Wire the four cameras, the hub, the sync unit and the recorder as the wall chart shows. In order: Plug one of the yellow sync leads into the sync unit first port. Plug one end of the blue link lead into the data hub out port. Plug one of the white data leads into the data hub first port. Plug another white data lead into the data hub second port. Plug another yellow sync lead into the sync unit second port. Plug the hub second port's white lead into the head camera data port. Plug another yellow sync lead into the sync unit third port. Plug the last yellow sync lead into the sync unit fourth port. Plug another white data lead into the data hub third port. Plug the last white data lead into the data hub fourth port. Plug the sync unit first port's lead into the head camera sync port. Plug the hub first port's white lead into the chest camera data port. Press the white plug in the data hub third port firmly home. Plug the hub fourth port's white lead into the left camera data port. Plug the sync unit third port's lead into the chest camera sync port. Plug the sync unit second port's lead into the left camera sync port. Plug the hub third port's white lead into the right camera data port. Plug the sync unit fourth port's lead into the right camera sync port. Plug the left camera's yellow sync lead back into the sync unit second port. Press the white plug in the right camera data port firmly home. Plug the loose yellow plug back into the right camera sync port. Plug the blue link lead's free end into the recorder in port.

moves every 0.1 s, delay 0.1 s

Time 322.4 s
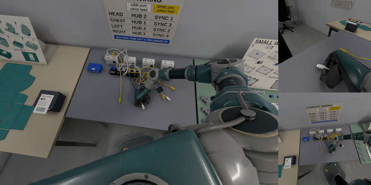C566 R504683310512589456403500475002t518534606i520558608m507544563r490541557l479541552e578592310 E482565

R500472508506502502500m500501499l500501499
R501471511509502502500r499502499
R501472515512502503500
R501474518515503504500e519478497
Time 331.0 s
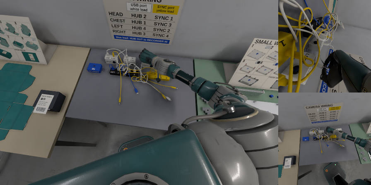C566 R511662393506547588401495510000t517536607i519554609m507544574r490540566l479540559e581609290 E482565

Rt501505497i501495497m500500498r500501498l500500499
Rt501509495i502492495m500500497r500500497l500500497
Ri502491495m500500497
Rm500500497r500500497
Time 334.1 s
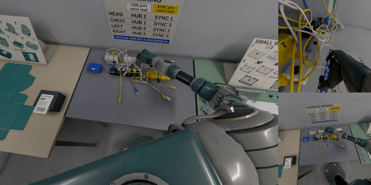C566 R511661392506547588401495510038t514511615i515585616m506543574r490540566l478539559e582609290 E482565

R499495496t501499500
R499495495
R500496494
R500496494
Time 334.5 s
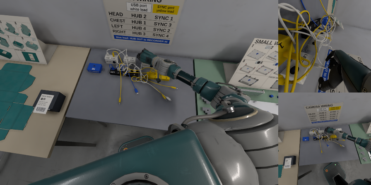C566 R511660391506547588401495510040t514509615i515585616m506543574r490540566l479539559e583608290 E482565

R499495493
R498495492
R498494490
R499493488t500503497i500497496
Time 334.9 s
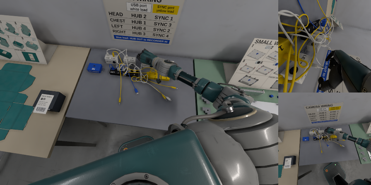C566 R510658388506547588401495510040t515509615i515585616m506543574r490540566l479539559e585608288 E482565

R498490485t501509491i501491491
R498489483500499500500t502512492i502488492
R498487482498497501500t502511495i502489496
R498487482496496502500t501509498i501491499
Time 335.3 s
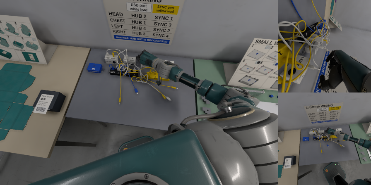C566 R510654382505547588401495509025t516519607i516574608m506543574r490540566l479539559e590605286 E482565

R498485485495493503500t501509500
R498485486493491505500i501495500
R498484488491488505500t501504500i501495500
R498485489489487505500t499494499i500497499r500500499
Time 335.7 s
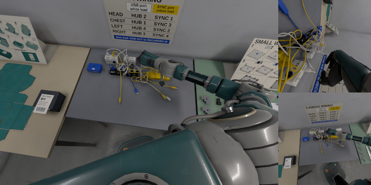C566 R509648376494555583401490499011t517529607i518566608m506543574r490540566l479539559e597592291 E482565

R499484490489486505500t500498498i501494498m500500498r500500498l500500499
R499484489488486505500t500501500i500499500m501500500r499500500l500499500
R500484489488486505500t501503501l500500501e503455521
R501484490488486504500t500503501m500500501r500500501l500500501e499462518
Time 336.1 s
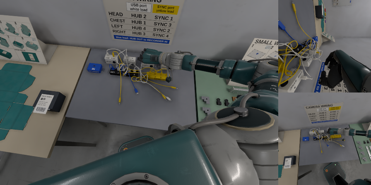C566 R508643372475566571403481483010t517528606i518562607m506543574r490540566l479539559e600573300 E482565

R500486489488485503500t500502499i500497499r500500499l500500499e497469515
R499485490488484502500t500502500i499500500r501500500l501500500e495474514
R499485489487484501500i500501500e494482512
R499485489487484501500l500500501e492486512
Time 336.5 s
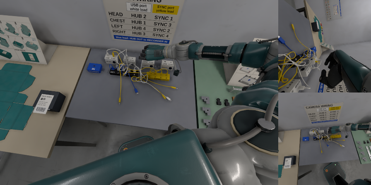C566 R508638368460573555409473469007t517530606i518562607m506543574r490540566l479539559e599564305 E482565

R499486489488484501500r499500500
R500488489488485500500
R502493488488486497500
R504499487488487494500
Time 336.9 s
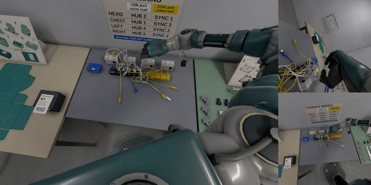C566 R508632362449581528418465454008t517531607i518564607m506543574r490540566l478539560e595558310 E482565

R508509485489489491500
R511517483489492488500
R514523481490494485500
R515526480490494484500
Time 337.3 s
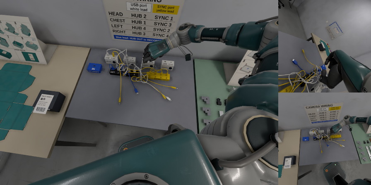C566 R511636356456589510421467449008t517531607i518564607m506543574r490540566l478539560e592557313 E482565

R516528480490495483500
R516528481489496483500
R516528481489496483500
R516528480489497483500e486509509
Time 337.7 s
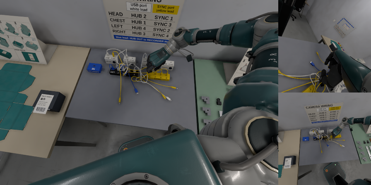C566 R520649347480598491418479447008t517531607i518564607m506543574r490540566l478539560e586557318 E482565

R516529480489497483500e485511508
R517529480490498483500e485515508
R516529480490498484500e485519507
R515529481490499484500e484520506
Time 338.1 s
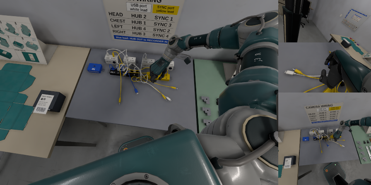C566 R528661339504597476416490446008t517531607i518564607m506543574r490540566l478539560e580563321 E482565

R513528483491499486500e485522504
R512527486493499489500e486523502
R509524489495500492500
R505519492497500495500
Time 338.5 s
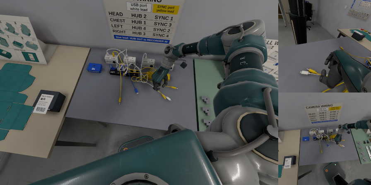C566 R534672332521591464416498446008t517531607i518564607m506543574r490540566l478539560e575571322 E482565

R502513495
R500508497500500499500
hold
hold
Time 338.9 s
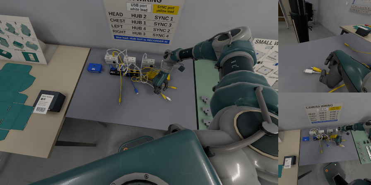C566 R536677330524589462416500446008t517531607i518564607m506543574r490540566l478539560e573574322 E482565

hold
hold
hold
R502502497
R505506494
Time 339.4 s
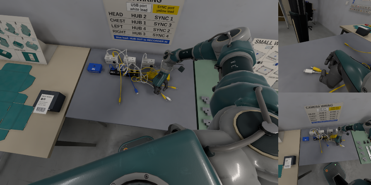C566 R535678330525589462416500446008t517531607i518564607m506543574r490540566l478539560e573574322 E482565

R507510492501501501500
R507513491
R505513492500501500500
R502512495
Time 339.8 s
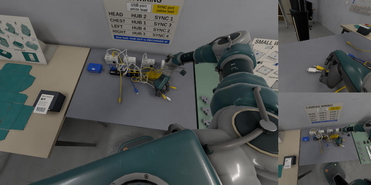C566 R538682328523590463415500447008t517531607i518564607m506543574r490540566l478539560e574576321 E482565

R500509497
R500507498
R500505498
R499504499
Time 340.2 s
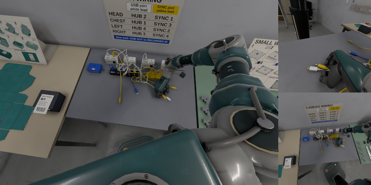C566 R539686327524589462415500447008t517531607i518564607m506543574r490540566l478539560e572580320 E482565

hold
hold
Rt500503500i500498500
Rt499505500i500495500
hold
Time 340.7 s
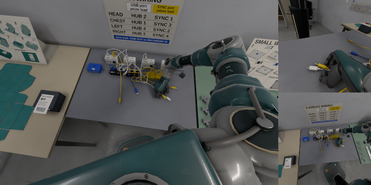C566 R539687327524590462415500447005t518533606i518562608m506543574r490540566l478539560e572580320 E482565

Ri500495500
Ri500500501
Rt500502500i500501500
Rt500499499i501497499
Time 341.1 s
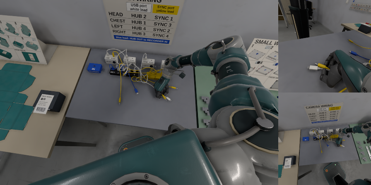C566 R539687327524590462415500447002t518535607i518560608m506543574r490540566l478539560e572580320 E482565

Rt500502497i501494497m500500498r500501498l501500498
Rt500505496i501491496m500500497r500500497l501500497
Rt500506497m500500497
Rt500503499i500496499m500500497r500500497l501500497
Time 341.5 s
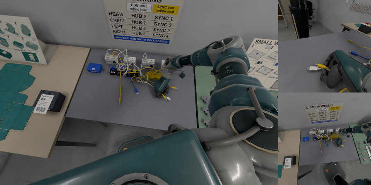C566 R539687327524590462415500447000t517534606i519557607m506543571r490540564l479539557e572580320 E482565

Ri500497499m500500497r500500497
Rm500500497l500500498
Rm500500497r500500497l500500498
Rm500500497r500501498l500501498
hold
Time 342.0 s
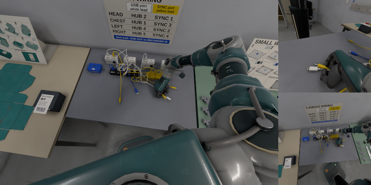C566 R539687327524590462415500447001t517534606i519557607m506543567r490540560l479540554e572580320 E482565

R500498499t501506498i501494498m500501498r500501499l500501499
R500496499t501508497i501493497r500501498l500501499
R499492500t501508496m500501498l500501498
R498487501t501508496i502493496m500501498r500501498
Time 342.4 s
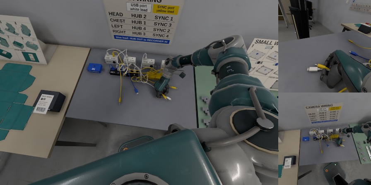C566 R539685327524590462415500447001t517535606i519556608m506544564r490541558l478541552e573579320 E482565

R498484502t501508496
R497483501r500501499
R498486501
R499490500
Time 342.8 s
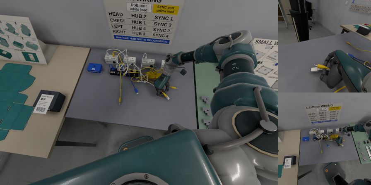C566 R538680328523590462415500447001t517535606i520556607m506545563r490542557l478541552e575576321 E482565

R499495499
R499498499
R499499499
hold
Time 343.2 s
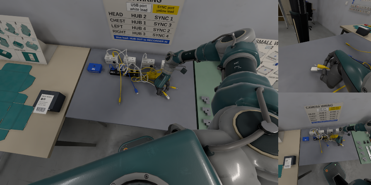C566 R538678328524589462415500447001t517535606i520556607m506545563r490542557l478541551e575574321 E482565

hold
hold
R500502498
R500506497
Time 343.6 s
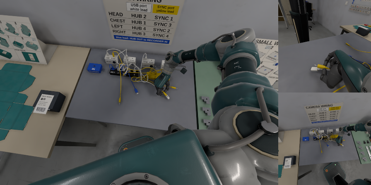C566 R538678328524590462415500447001t517535606i520556607m506545563r490542557l478541551e575574321 E482565

R501512496
R501516496
R501516496
R500513497
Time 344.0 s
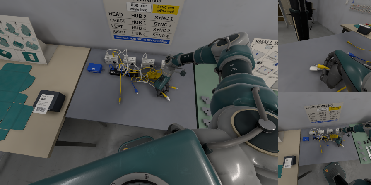C566 R539684327524589462415500447001t517535606i520556607m506545563r490542557l478541551e573579320 E482565

R499508498
R499504499i500493497r499501499
Rt501504498i500496498m500499502r500500501l500500501
Rt501498501i499503500m500500506r500499506l501497503
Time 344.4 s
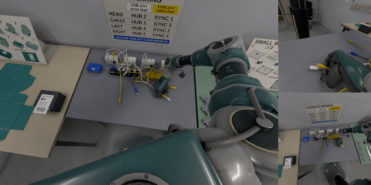C566 R539687327524589462415500447001t517535606i520556607m506545563r490542556l478541552e572580320 E482565

Rt500494501i498509501m500499510r500498505l500499504
Rt500493502i498509501m500499509r500499507l500499504
Ri498507500r500499505
Rt499496500i499502500m500500502
